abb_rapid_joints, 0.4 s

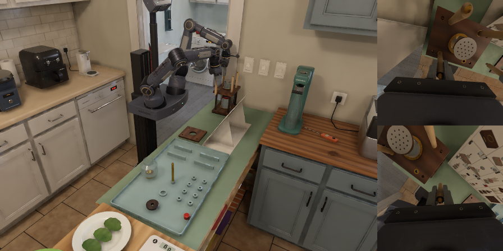R joints -14 47 50 83 -49 76 27, 432 102 1136, 13 13 -98, 71 -70 0, 15. L joints -32 10 -39 100 -14 70 13, 408 296 1135, 1 0 -100, 25 -97 0, 15. Torso joints 587. Base. Camera 1088 -1524 1817, -41 75 -51, 87 48 2
T_ROB_R: MoveAbsJ [-14.2,46.8,49.8,83.1,-48.9,76.4,26.6], vmax, fine, tool0;
T_ROB_R: g_MoveTo 14.5;
T_ROB_L: MoveAbsJ [-32.3,9.9,-39.2,99.7,-14.3,70.5,12.8], vmax, fine, tool0;
T_ROB_L: g_MoveTo 14.5;
Set_torso [587.0];
Set_base [0.0,0.0,0.0];

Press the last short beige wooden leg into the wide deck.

T_ROB_R: MoveAbsJ [-14.3,47.0,49.7,82.8,-48.9,76.4,26.5], vmax, fine, tool0;
T_ROB_R: g_MoveTo 0.0;
T_ROB_L: MoveAbsJ [-31.2,11.0,-39.3,101.2,-13.7,67.5,12.2], vmax, fine, tool0;
T_ROB_L: g_MoveTo 0.0;
Set_base [0.0,0.1,0.0];
